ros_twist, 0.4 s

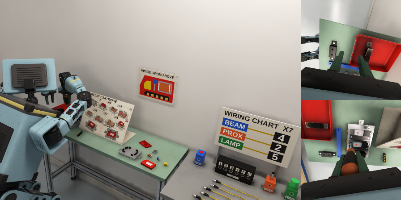R 478 77 184, 0 0 -100, 31 -95 0, 29. L 463 269 132, 0 0 -100, 100 0 0, 40. Base. Camera -694 -1318 979, 81 44 -40, 50 -86 6

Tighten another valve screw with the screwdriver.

right_twist: {linear: {x: 0.000, y: -0.001, z: 0.000}, angular: {x: 0.02, y: -0.01, z: -2.24}}
right_gripper: {position: 0.000}
left_twist: {linear: {x: 0.000, y: 0.000, z: 0.000}, angular: {x: 0.00, y: 0.00, z: 0.00}}
left_gripper: {position: 0.040}
cmd_vel: {linear: {x: 0.000, y: 0.000}, angular: {z: 0.000}}
